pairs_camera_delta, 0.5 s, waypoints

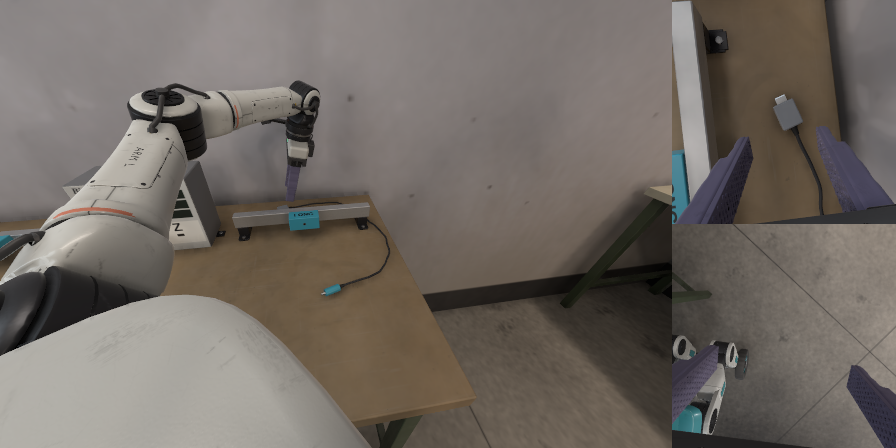R 541 99 -117, 0 81 59, 67 44 -60, 128. L -139 -103 720, -25 73 64, -17 -68 71, 64. Base. Head 48 36. Camera 427, 0 -81 -59

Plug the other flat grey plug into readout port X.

R: position x=+0 y=+0 z=+0 rotation rx=+0.0 ry=+0.0 rz=+0.1 | L: position x=-7 y=+9 z=+17 rotation rx=+1.0 ry=-12.0 rz=-2.8 | base forward=+0 left=+0 turn_left=+0.0
